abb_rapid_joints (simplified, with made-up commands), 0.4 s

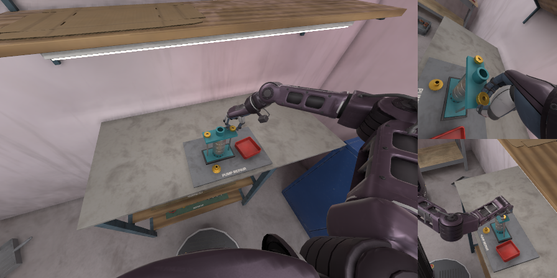R joints 95 54 -107 96 113 -45 -36, 514 -160 1090, 0 0 -100, 41 91 0, 23, tips 13 21 104, 21 56 106, 6 55 105, -8 34 47, -18 35 43. Torso joints 805. Base. Head -7 52. Camera 127 -11 1519, 62 -7 -78, -12 -99 0
MoveAbsJ [95.1,54.3,-106.7,95.6,113.0,-45.0,-36.0], v10, fine, tool0;
g_MoveTo 22.7;
Set_thumb [13.3,20.6,104.0];
Set_index [20.6,56.4,106.4];
Set_middle [5.8,55.4,105.3];
Set_ring [-8.2,34.5,47.5];
Set_little [-18.2,34.7,42.7];
Set_torso [804.8];
Set_base [0.0,0.0,0.0];
Set_head [-7.0,51.6];

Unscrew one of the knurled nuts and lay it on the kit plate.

MoveAbsJ [102.6,55.3,-117.0,109.9,71.9,-39.1,32.4], v150, fine, tool0;
g_MoveTo 28.9;
Set_thumb [13.2,17.2,104.0];
Set_index [19.8,60.3,105.5];
Set_middle [5.8,58.8,105.2];
Set_ring [-8.3,34.1,48.1];
Set_little [-17.6,34.0,43.2];
Set_torso [807.8];
